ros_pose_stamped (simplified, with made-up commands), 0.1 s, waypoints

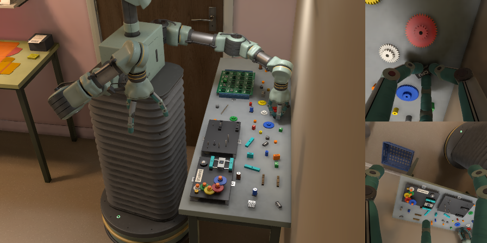R 285 -444 320, 0 0 -100, 0 100 0, 142, tips 0 -82 147, 71 41 147, -71 41 147. L 653 141 15, 0 0 -100, 71 70 0, 13, tips 0 14 146, 13 -7 146, -13 -7 146. Base. Camera 905 -1489 1164, -33 74 -59, 92 38 -4
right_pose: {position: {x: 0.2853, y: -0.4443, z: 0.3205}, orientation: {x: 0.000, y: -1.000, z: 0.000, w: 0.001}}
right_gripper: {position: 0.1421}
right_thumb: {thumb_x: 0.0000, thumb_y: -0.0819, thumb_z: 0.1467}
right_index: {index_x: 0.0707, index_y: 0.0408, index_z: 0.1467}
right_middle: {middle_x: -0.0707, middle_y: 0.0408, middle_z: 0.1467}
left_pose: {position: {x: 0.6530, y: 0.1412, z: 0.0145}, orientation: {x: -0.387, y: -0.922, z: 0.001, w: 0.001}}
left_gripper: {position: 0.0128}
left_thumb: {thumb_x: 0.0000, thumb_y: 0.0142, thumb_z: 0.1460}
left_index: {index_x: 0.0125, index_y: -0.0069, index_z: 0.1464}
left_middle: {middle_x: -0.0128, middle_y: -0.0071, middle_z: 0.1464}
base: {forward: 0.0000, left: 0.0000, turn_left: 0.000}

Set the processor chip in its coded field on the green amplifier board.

right_pose: {position: {x: 0.2853, y: -0.4441, z: 0.3205}, orientation: {x: 0.000, y: -1.000, z: 0.000, w: 0.001}}
right_thumb: {thumb_x: 0.0000, thumb_y: -0.0818, thumb_z: 0.1467}
left_pose: {position: {x: 0.6530, y: 0.1410, z: 0.0361}, orientation: {x: -0.387, y: -0.922, z: 0.000, w: 0.001}}
left_gripper: {position: 0.0000}
left_thumb: {thumb_x: 0.0000, thumb_y: 0.0099, thumb_z: 0.1437}
left_index: {index_x: 0.0050, index_y: -0.0023, index_z: 0.1427}
left_middle: {middle_x: -0.0058, middle_y: -0.0031, middle_z: 0.1434}
base: {forward: -0.0002, left: 0.0004, turn_left: 0.001}
